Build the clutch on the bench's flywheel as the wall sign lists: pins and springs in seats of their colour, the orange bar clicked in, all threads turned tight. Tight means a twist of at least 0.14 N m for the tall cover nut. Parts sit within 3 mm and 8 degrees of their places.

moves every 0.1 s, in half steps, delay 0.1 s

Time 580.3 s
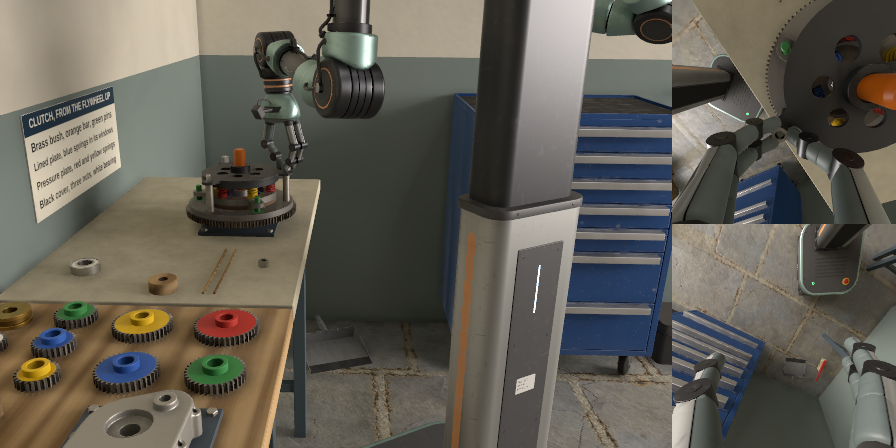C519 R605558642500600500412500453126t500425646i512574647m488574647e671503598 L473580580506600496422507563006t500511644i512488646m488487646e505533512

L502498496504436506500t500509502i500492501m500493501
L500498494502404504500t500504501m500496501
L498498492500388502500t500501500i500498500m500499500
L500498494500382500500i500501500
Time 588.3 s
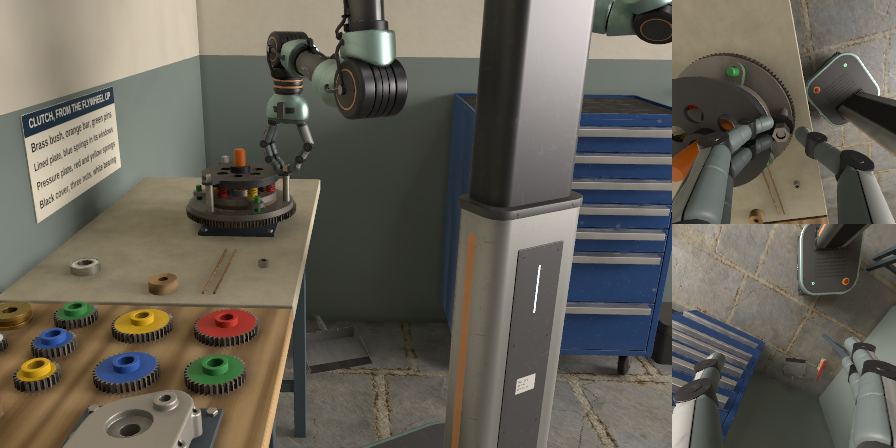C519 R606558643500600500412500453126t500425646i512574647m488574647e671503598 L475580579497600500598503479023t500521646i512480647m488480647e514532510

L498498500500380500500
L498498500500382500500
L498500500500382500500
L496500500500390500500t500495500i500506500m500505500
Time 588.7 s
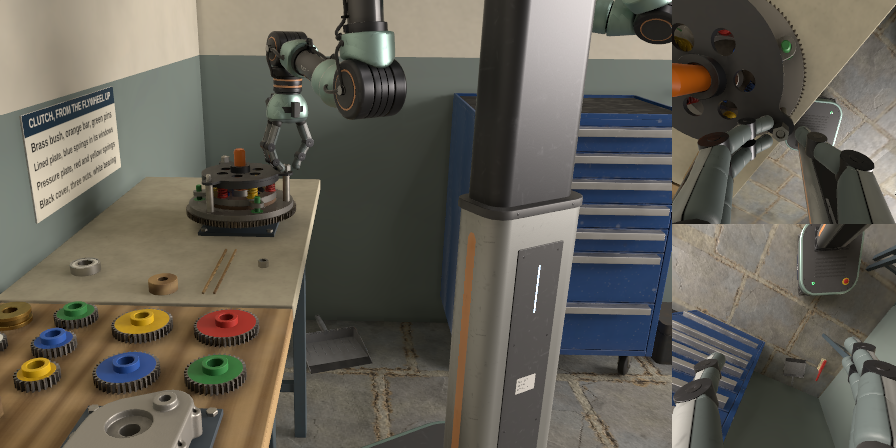C519 R606558643500600500412500453126t500425646i512574647m488574647e671503598 L475580580498600498580503560023t500521646i512480647m488480647e513533512

L496500498500412500500
L498498498500438502500t500495500i500506500m500505500
L500498498500470502500i500502499
L502498498500496500500t500488495i500510496m500510496
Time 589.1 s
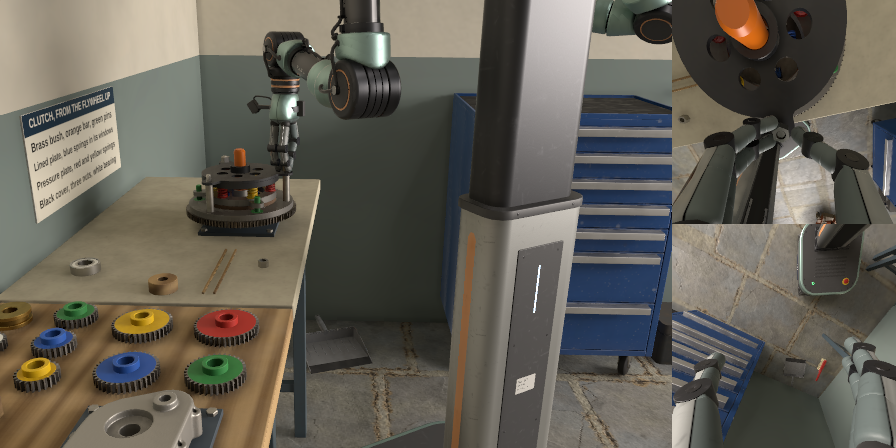C519 R605558643500600500412500453126t500425646i512574647m488574647e671503598 L474580580499600497528503596014t500516645i512486647m488484647e512533513

L502498498500526500500t500476487i500519491m500520491
L502498498500552500500t500472482i500524487m500524487
L502498496502584500500t500477487i500520490m500517492
L502496496502606500500t500476486i500522489m500517492
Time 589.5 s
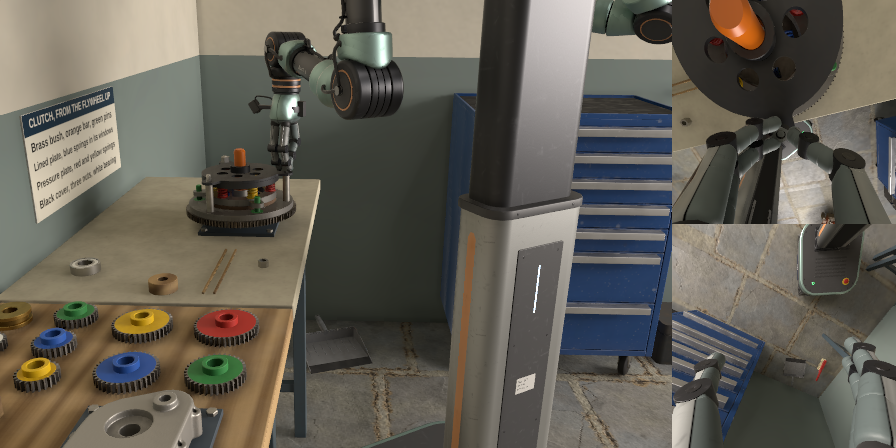C519 R605558643500600500412500453126t500425646i512574647m488574647e671503598 L474580580499600497541503591004t500511643i512489646m488490645e513533513

L502496496500616500500t500474484i500524488m500520491
L500496496500618500500t500473484
L500496496500620500500
L500496496500622500500
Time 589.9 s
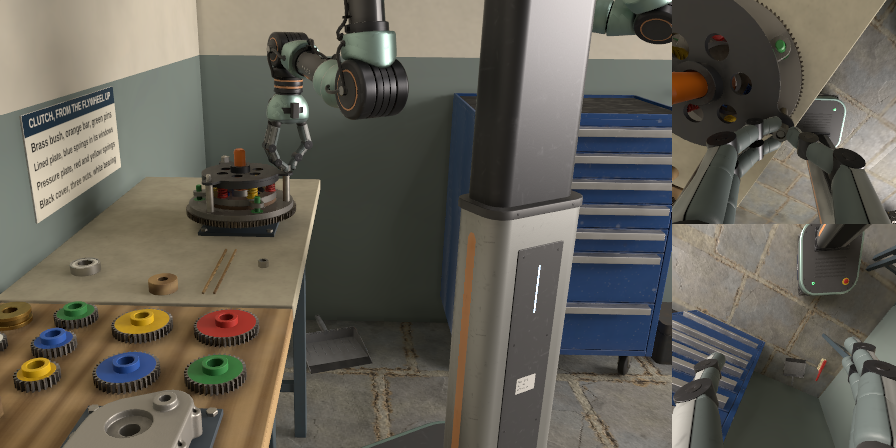C519 R606558642500600500412500453126t500425646i512574647m488574647e671503598 L475580580497600499594503535004t500511643i512489645m488490645e514533511

L498498496500624498500t500474485i500523488m500519491
L498498496500622498500
L498496496500622500500t500476486i500522489m500517492
L498498496500622500500t500476487i500521490
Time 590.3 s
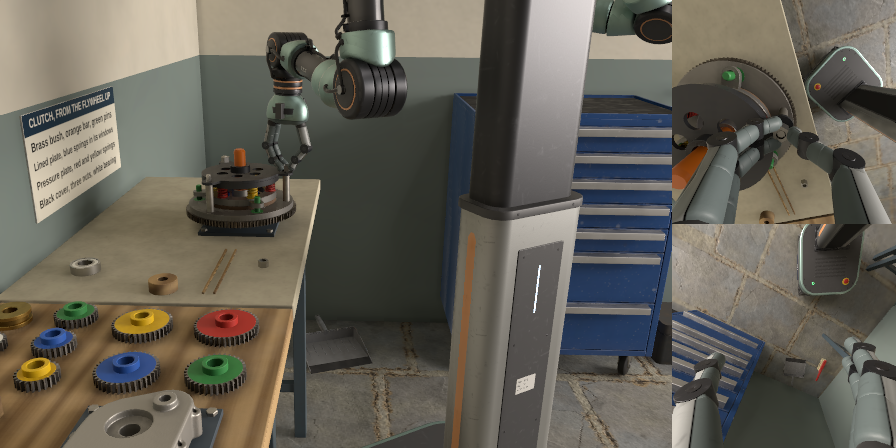C519 R606558642500600500412500453126t500425646i512574647m488574647e671503598 L475580579497600501587503450004t500511644i512490645m488490645e513532509

L496498498500622498500t500477487m500516493
L496498498500622498500i500520490m500515493
L496498498500624500500t500478488
L496498500500624500500i500519491m500514494
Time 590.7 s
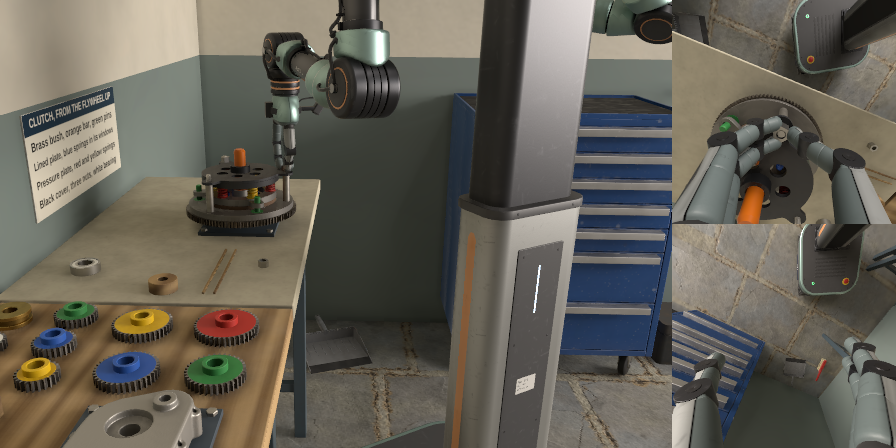C519 R605558642500600500412500453126t500425646i512574647m488574647e671503598 L474581579499600503518503402004t500511644i512490646m488490645e510532507

L498498500500624500500
L498498500500624500500t500479489
L498498500500620500500
L498498502500618500500
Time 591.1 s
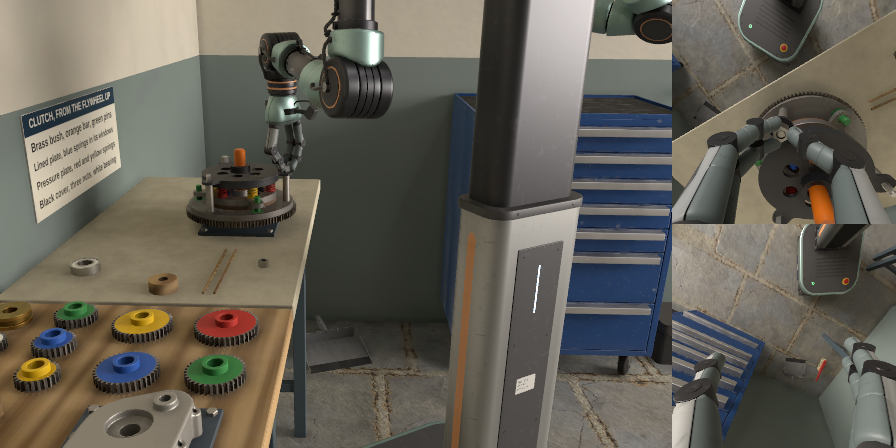C519 R605558642500600500412500453126t500425646i512574647m488574647e671503598 L473581579502600502435503424004t500511644i512490646m488490645e507532507

L500498502500618500500
L500498502500618500500t500480489i500518491m500513494
L500498502500616500500
L502498502500616500500t500482491i500516493m500511496
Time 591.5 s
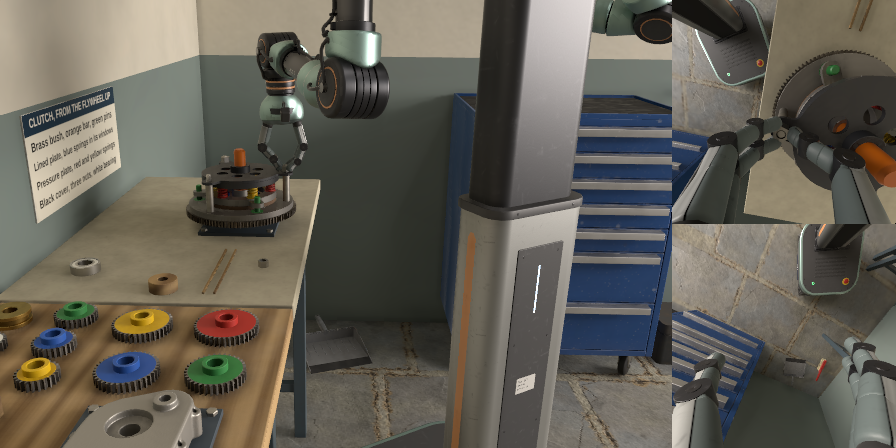C519 R605558642500600500412500453126t500425646i512574647m488574647e671503598 L473581579503600500400503498004t500511644i512490646m488490645e506532509

L502498500500600500500t500492496i500508497m500505498
L502498500500574500500t500501500i500499500m500499500
L500498500500544500500t500502500i500499500m500499500
L500498498t500502500i500498500m500497500
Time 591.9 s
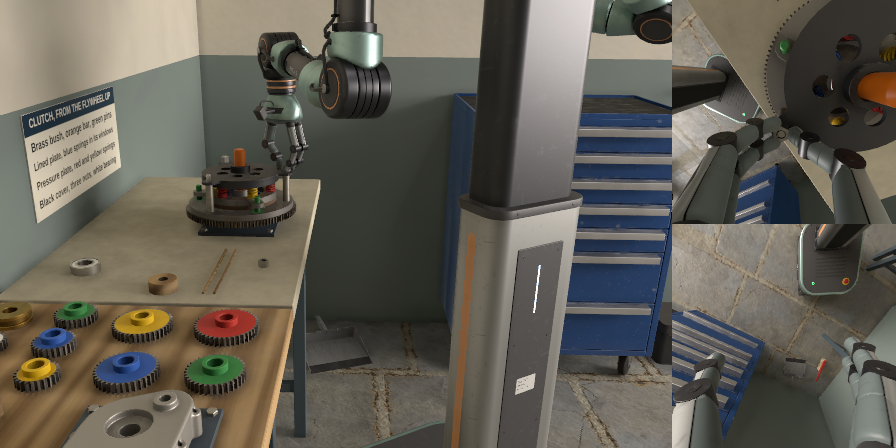C519 R605558643500600500412500453126t500425646i512574647m488574647e671503598 L473581580503600498423503563007t500513644i512488646m488489646e508533511

Lt500503500i500497500m500496500
Lt500505500i500495499m500494500
Lt500505501i500494500m500493501
Lm500494501
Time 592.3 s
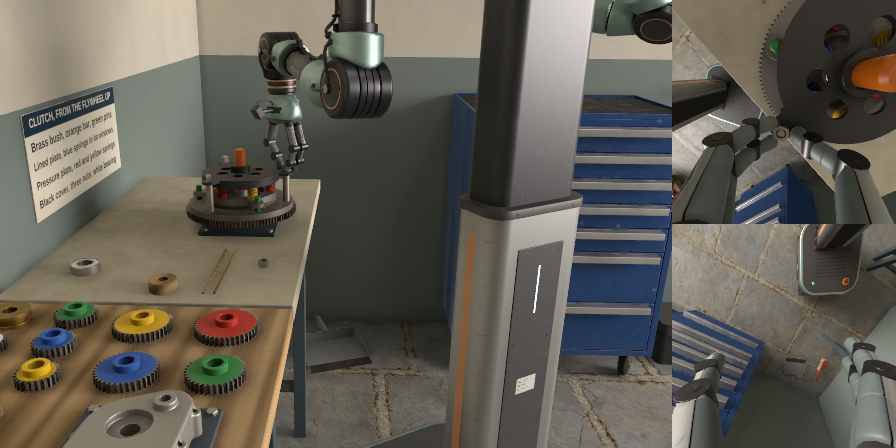C519 R606558643500600500412500453126t500425646i512574647m488574647e671503598 L473580580502600498428503569015t500516644i512484646m488485646e508533511

L500498498502486500500t500502501i500498501m500497501
L500496496500462500500
L498496496500432500500m500501500
L498498496500404500500t500501500m500501500
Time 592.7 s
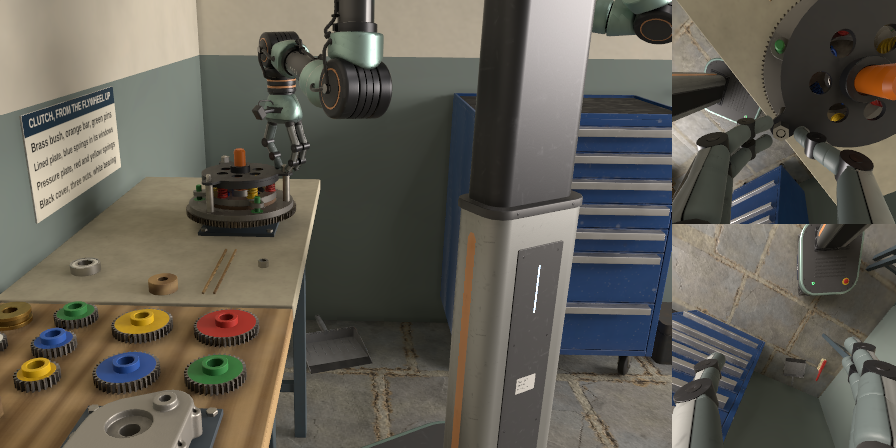C519 R606558643500600500412500453126t500425646i512574647m488574647e671503598 L473580580503600498420503560023t500520645i512480647m488480647e508533511

L500500494500388500500
L500498494500386500500
L500498494500384502500
L500498494500382500500
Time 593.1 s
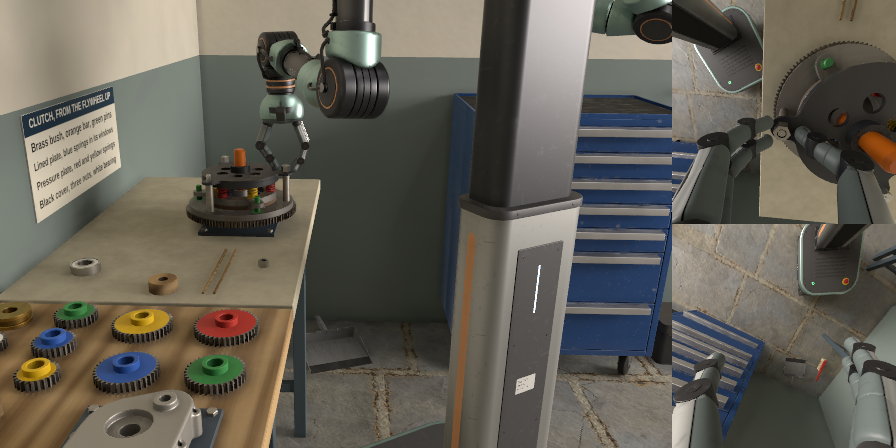C519 R605558643500600500412500453126t500425646i512574647m488574647e671503598 L473580579503600500401503490023t500521645i512480647m488481647e506532509

L502500494500382500500
L502500496500380500500
L504500496500376500500
L504498498500378500500
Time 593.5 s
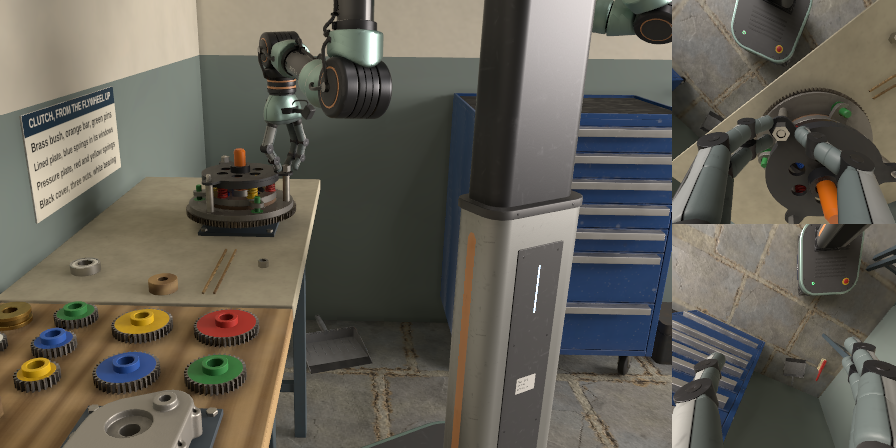C519 R605558643500600500412500453126t500425646i512574647m488574647e671503598 L473580579501600502442503418023t500521645i512480647m488481647e508532507

L504498498500380500500
L504498498500378500500
L504498498500376500500
L502500500500376500500
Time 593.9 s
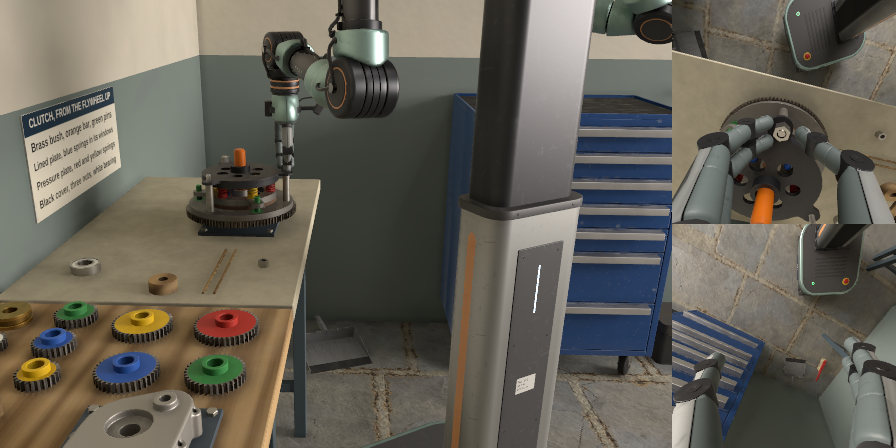C519 R606558643500600500412500453126t500425646i512574647m488574647e671503598 L474580579499600502525502403023t500521645i512480647m488481647e510532507

L502500500500378500500
L502498502500378500500
L502498502500378502500
L500498502500378502500
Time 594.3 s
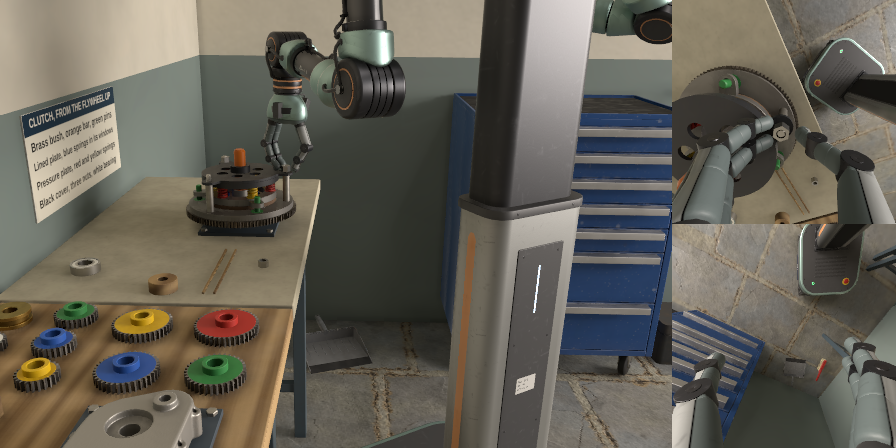C519 R606558643500600500412500453126t500425646i512574647m488574647e671503598 L475580579498600501591502458023t500521645i512480647m488481647e513532509

L500500502500378500500
L498500500500382500500
L496500500500384500500
L496498500500382500500
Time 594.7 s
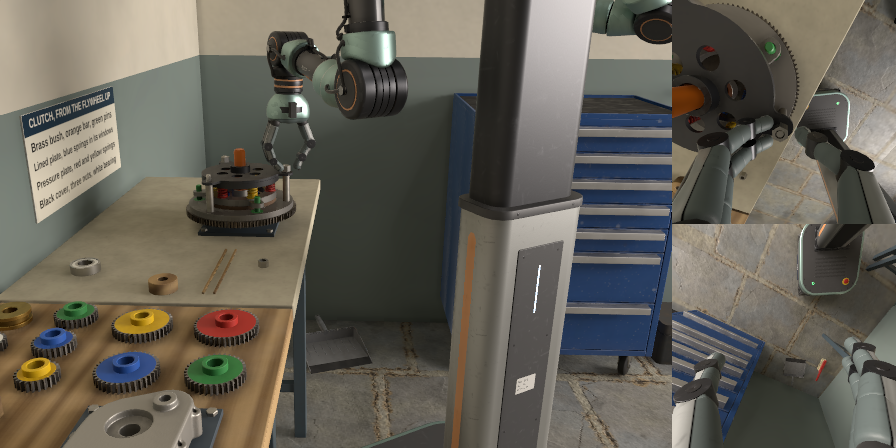C519 R606558643500600500412500453126t500425646i512574647m488574647e671503598 L475580580498600498591503542023t500521645i512480647m488481647e514533512

L496498500500390500500t500496500i500506500m500505500
L498498498500412502500
L500500498500438502500t500496500i500506500m500505500
L500500498502468500500t500496501i500505500m500502500
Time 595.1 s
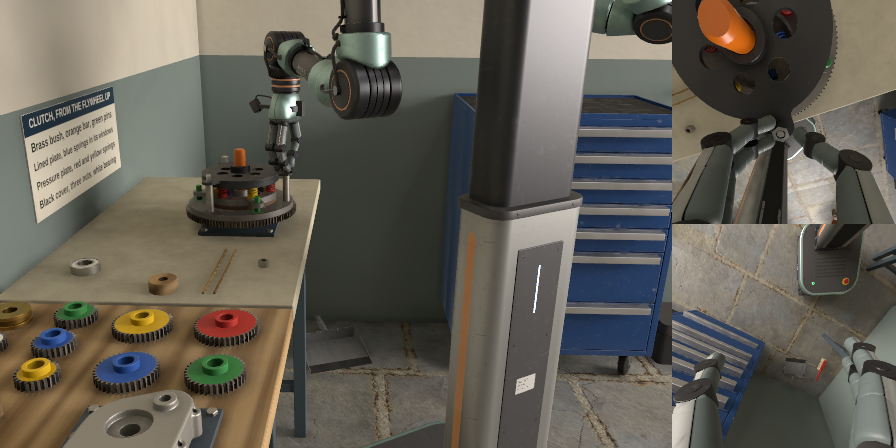C519 R605558643500600500412500453126t500425646i512574647m488574647e671503598 L474580580499600497537503593017t500518645i512484647m488484647e512533513

L500498498502496500500t500497500i500502499
L500498498500526500500t500489495i500510496m500510496
L502498498500552500500t500481489i500517492m500517492
L502498498500584500500t500485492i500514494m500514494
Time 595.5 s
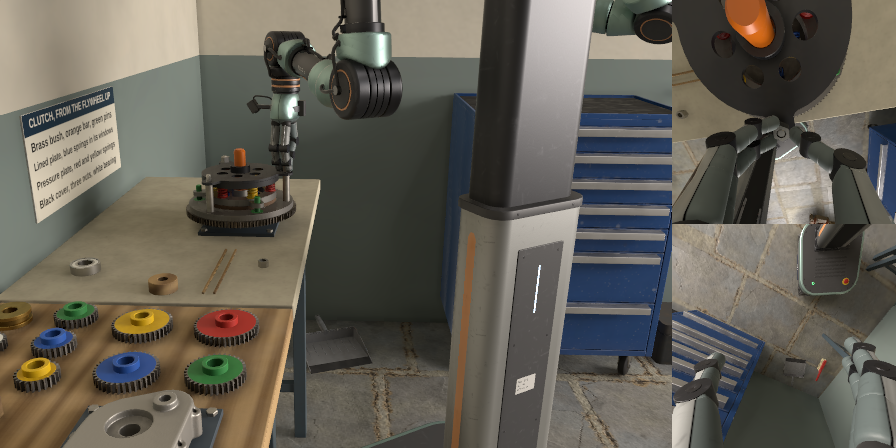C519 R605558642500600500412500453126t500425646i512574647m488574647e671503598 L474580580499600497531503595009t500513645i512488646m488486647e512533512

L502498496500606500500t500483491i500515493m500514494
L502498496500616500500t500480489i500518491m500516493
L502498496500618500500t500479488i500519491
L502496496500620500500t500478488i500520491m500517493
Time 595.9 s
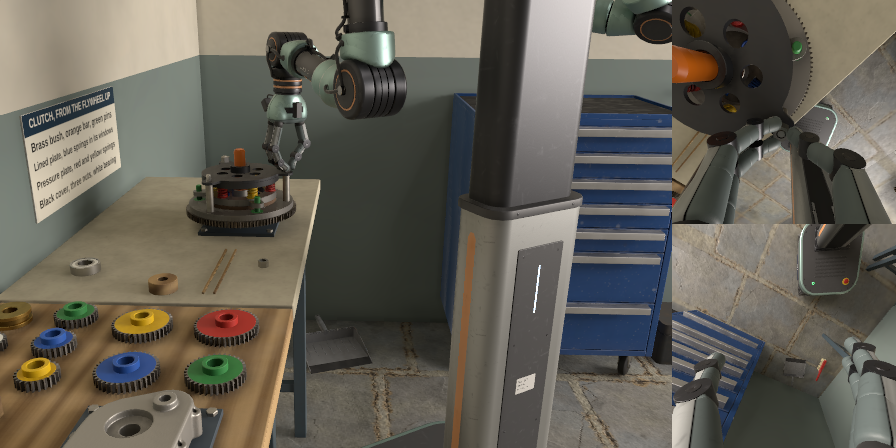C519 R606558643500600500412500453126t500425646i512574647m488574647e671503598 L475580580497600498584503554005t500512644i512489646m488489645e514533512

L500496494500620498500t500475486i500522489m500520491
L500496494500622498500t500474484i500523488m500521490
L498498496500624500500t500475485
L498498496500622500500t500476486i500522489m500518491
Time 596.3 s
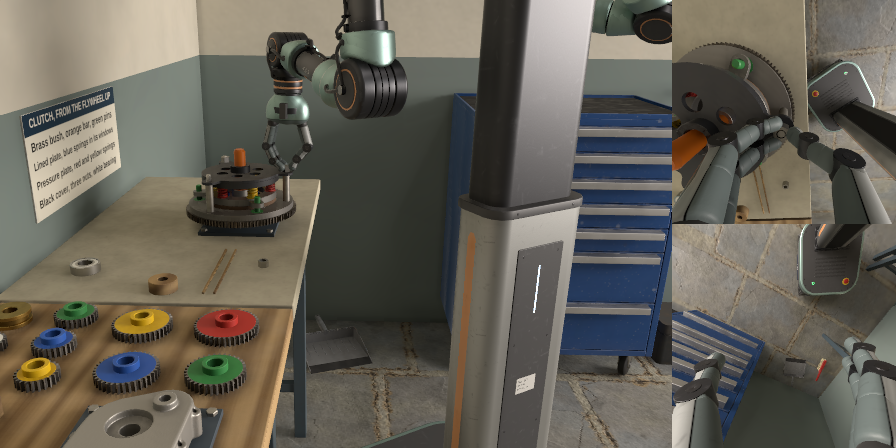C519 R605558643500600500412500453126t500425646i512574647m488574647e671503598 L475580579497600500596503471004t500511643i512490646m488490645e514532509

L498496496500624500500t500477487i500521490m500518492
L498496496500622498500
L496498498500622498500i500520490m500517492
L496498498500622500500t500478488m500516492
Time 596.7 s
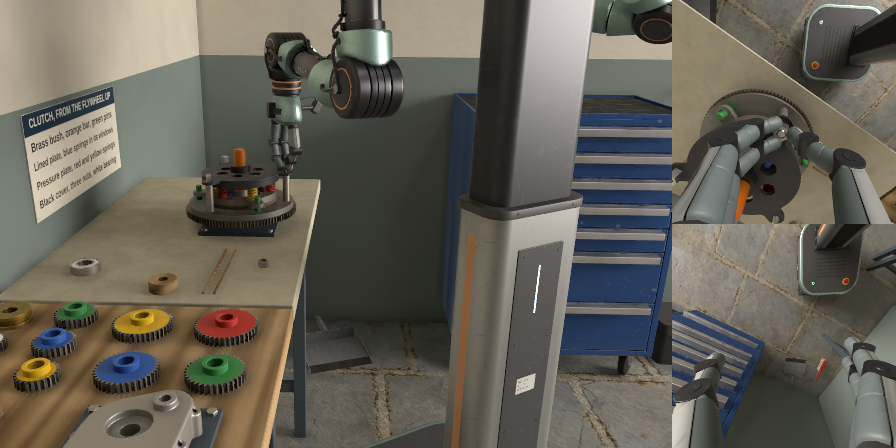C519 R605558642500600500412500453126t500425646i512574647m488574647e671503598 L474580579499600502538503408004t500511644i512490646m488490645e511532507

L496496498500624500500t500479489i500519491m500515493
L496498500500624500500t500480489i500518491
L498498500500624500500
L498498500500620500500t500480490i500517492m500514494
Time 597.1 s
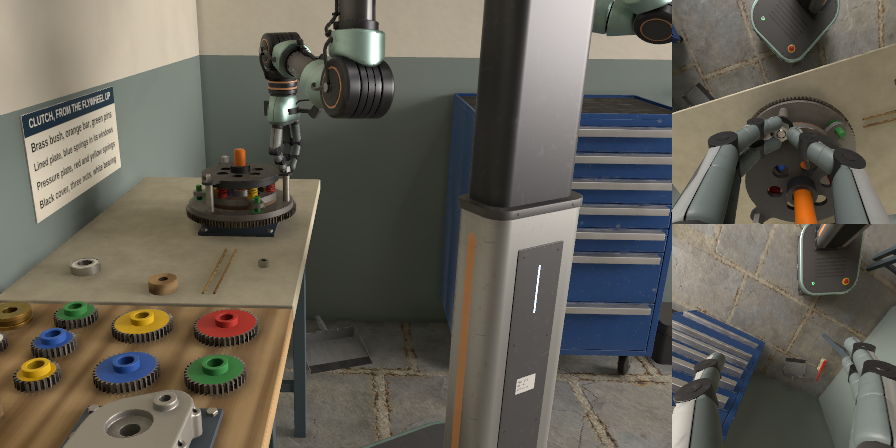C519 R606558643500600500412500453126t500425646i512574647m488574647e671503598 L474581579501600503453503412004t500512644i512490646m488490645e508532507

L498498502500618500500t500481490
L498498502500616500500
L500498502500616500500m500513494
L500498502500618500500
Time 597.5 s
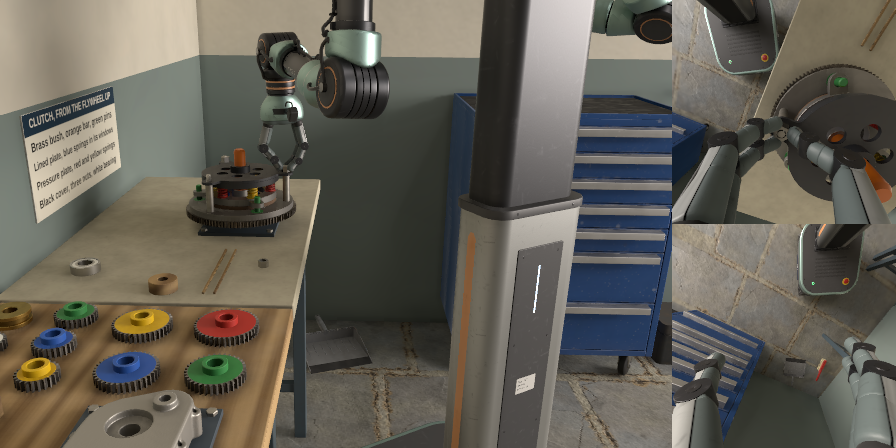C519 R605558643500600500412500453126t500425646i512574647m488574647e671503598 L473581579503600501403503477004t500512644i512490646m488490645e506532508

L500498502500618500500t500483492i500515493m500512495
L502498502502602500500t500492497i500507497m500505498
L502498500502572500500t500501500i500499500m500499500
L500498500500542502500t500502500i500499500m500498500
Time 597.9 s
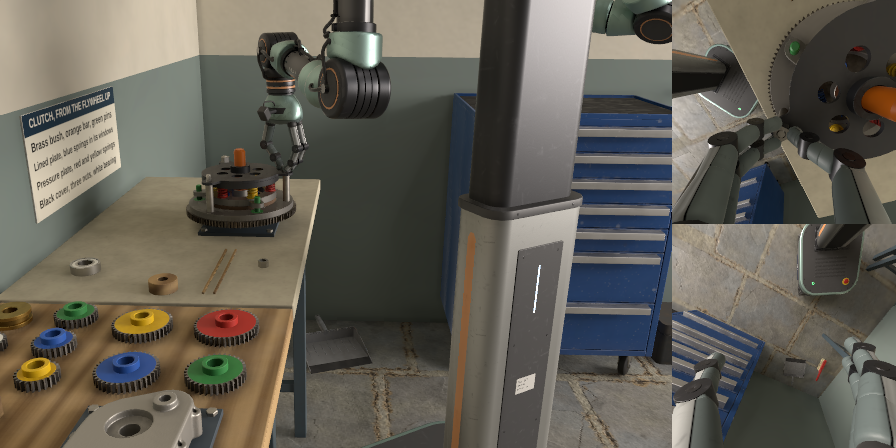C519 R606558643500600500412500453126t500425646i512574647m488574647e671503598 L473581580503600498416503554005t500512644i512489646m488490646e507533511

L500498498500518502500t500503500i500498500m500498500
L500498498t500503500i500497500m500497500
Lt500505500i500494499m500494500
Lt500504501i500494500m500493501
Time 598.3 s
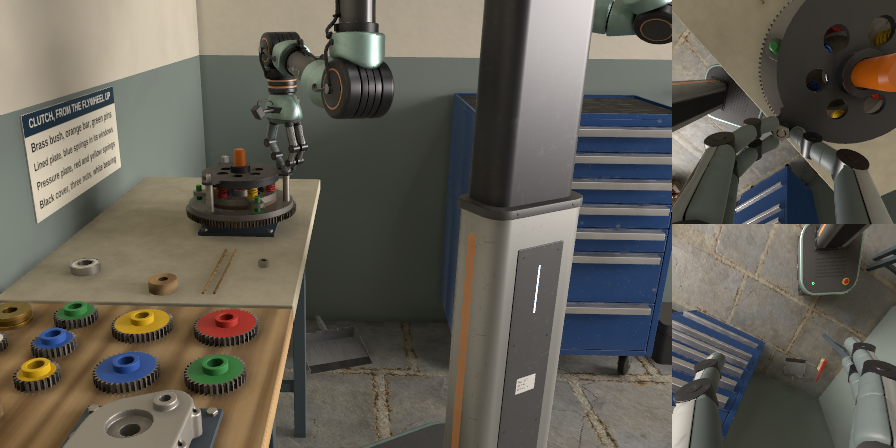C519 R606558643500600500412500453126t500425646i512574647m488574647e671503598 L474580580502600498428503569012t500515644i512486646m488487646e508533511

Lt500503501i500494500m500493501
L500498496500484500500i500498501m500497501
L500498496500462500500t500501500
L500498496500432500500t500501500m500501500
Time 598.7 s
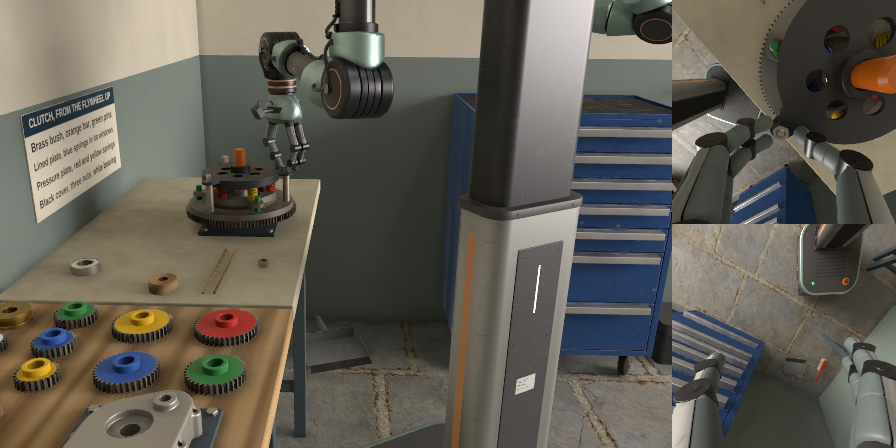C519 R605558643500600500412500453126t500425646i512574647m488574647e671503598 L473580580502600498425503566023t500519645i512480646m488480647e508533511

L498498496500404500500i500501500
L498498494500388500500
L500498494502384500500
L502498494502384500500
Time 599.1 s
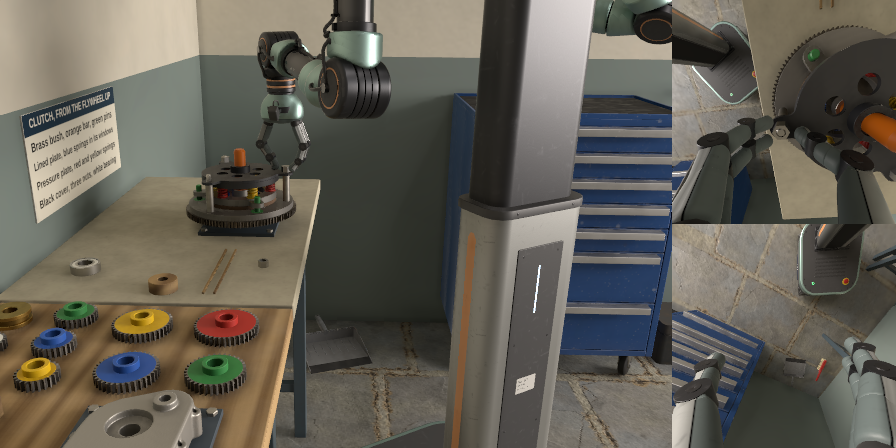C519 R606558643500600500412500453126t500425646i512574647m488574647e671503598 L473580580502600499401502510023t500520645i512480647m488480647e507533510

L502498494500382500500
L502498494500382500500
L502500496500378500500
L502500496500378500500
